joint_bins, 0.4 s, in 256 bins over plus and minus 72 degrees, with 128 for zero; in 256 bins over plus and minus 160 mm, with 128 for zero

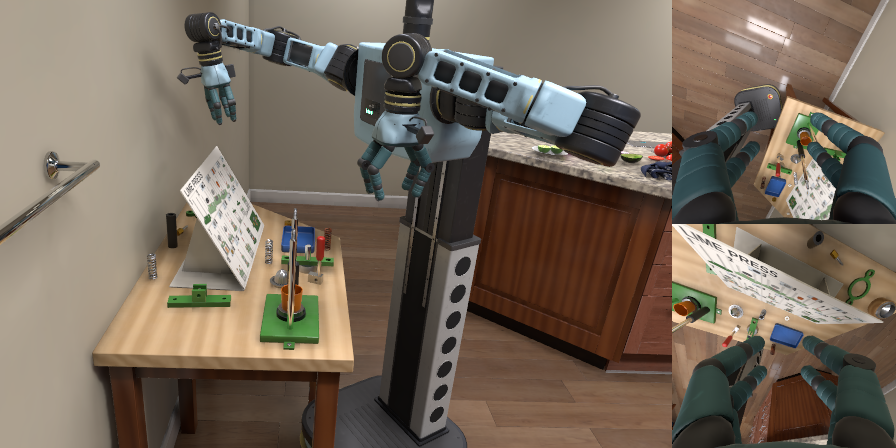R joints 121 82 -109 112 -74 109 -50, 360 -373 1164, -20 4 -98, -15 -99 -1, 39, tips 19 -28 131, 19 27 132, -19 27 131, -19 -28 131. L joints 84 85 -63 140 -74 104 46, 303 278 1166, -1 0 -100, 98 -18 -1, 54, tips 18 35 131, 19 -35 131, -19 -36 131, -19 35 131. Torso joints 812. Base. Camera 868 944 1455, -52 -76 -39, -84 54 6

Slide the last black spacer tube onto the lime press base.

119 129 126 108 128 119 150 88 128 128 128 128 128 128 128 128 128 128 128 128 128 128 128 128 128 128 128 123 128 128 128 128 128 128 128 128 128 128 128 128 128 128 128 128
